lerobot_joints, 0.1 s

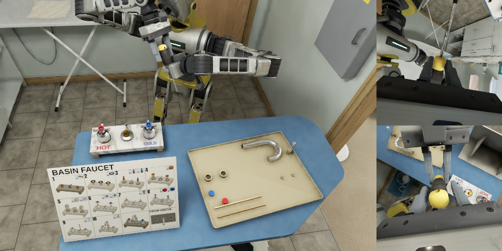R joints 126 19 -74 98 -65 82 19, 339 62 436, 24 45 -86, 93 -35 8, 50. L joints 119 49 -96 95 -17 83 113, 353 88 399, -39 -72 -56, 88 -48 0, 26. Torso joints 433. Base. Camera 1108 426 1040, -61 -20 -76, -36 93 5
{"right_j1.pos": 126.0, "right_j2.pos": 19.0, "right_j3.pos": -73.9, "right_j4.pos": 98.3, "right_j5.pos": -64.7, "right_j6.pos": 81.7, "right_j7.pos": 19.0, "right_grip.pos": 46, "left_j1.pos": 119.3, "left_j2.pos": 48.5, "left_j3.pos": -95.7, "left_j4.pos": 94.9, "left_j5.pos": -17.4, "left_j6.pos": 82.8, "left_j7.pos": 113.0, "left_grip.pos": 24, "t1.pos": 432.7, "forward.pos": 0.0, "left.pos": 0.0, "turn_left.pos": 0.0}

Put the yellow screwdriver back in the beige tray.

{"right_j1.pos": 128.7, "right_j2.pos": 20.5, "right_j3.pos": -71.2, "right_j4.pos": 95.6, "right_j5.pos": -61.2, "right_j6.pos": 86.1, "right_j7.pos": 17.5, "right_grip.pos": 46, "left_j1.pos": 119.3, "left_j2.pos": 48.5, "left_j3.pos": -95.7, "left_j4.pos": 94.9, "left_j5.pos": -17.4, "left_j6.pos": 82.8, "left_j7.pos": 113.0, "left_grip.pos": 15, "t1.pos": 432.8, "forward.pos": 0.0, "left.pos": -0.1, "turn_left.pos": 0.0}
